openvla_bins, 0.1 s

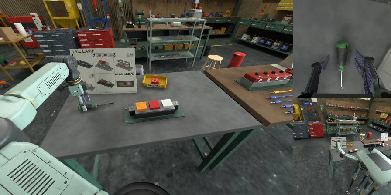R -358 37 657, 0 77 64, -32 -61 73, 70. Base. Head -7 40. Camera 496, 0 -76 -64

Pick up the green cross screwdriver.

128 132 131 128 128 128 114 128 128 128 128 128
